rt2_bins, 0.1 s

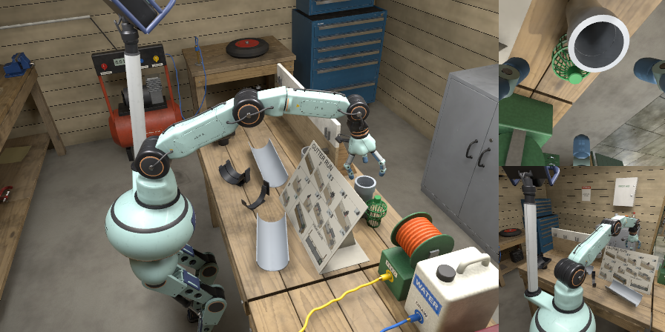R 691 -184 239, 22 -9 -97, 97 7 21, 99, tips 0 -58 147, 49 29 147, -50 29 147. Base. Camera 54 -1153 1068, 17 80 -58, 96 -26 -6

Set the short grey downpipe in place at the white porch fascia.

0 130 134 121 128 128 135 77 128 128 128 128 128 128 128 128 128 128 128 128
